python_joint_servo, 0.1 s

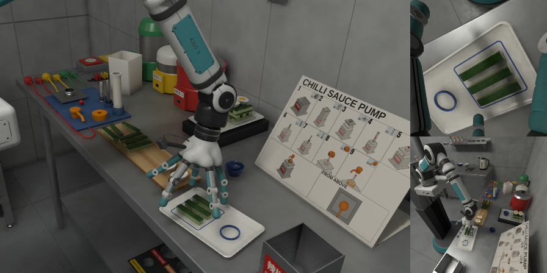R joints 24 54 95 -11 48 -19, 486 -227 69, -31 -1 -95, 95 5 -31, 158, tips 0 -90 147, 108 -35 133, 53 73 147, -53 72 147, -109 -36 132. Torso joints 815. Camera -75 -787 672, 64 60 -48, 70 -71 5
arm.servo_j([0.419, 0.947, 1.657, -0.186, 0.830, -0.327])
arm.gripper.move(0.158)
arm.move_thumb(0.000, -0.090, 0.147)
arm.move_index(0.108, -0.035, 0.133)
arm.move_middle(0.053, 0.073, 0.147)
arm.move_ring(-0.053, 0.072, 0.147)
arm.move_little(-0.109, -0.036, 0.132)
torso.move(0.815)

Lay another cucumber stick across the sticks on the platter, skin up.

arm.servo_j([0.347, 0.901, 1.693, -0.219, 0.837, -0.361])
arm.move_index(0.113, -0.037, 0.129)
arm.move_middle(0.053, 0.072, 0.146)
arm.move_little(-0.113, -0.036, 0.129)
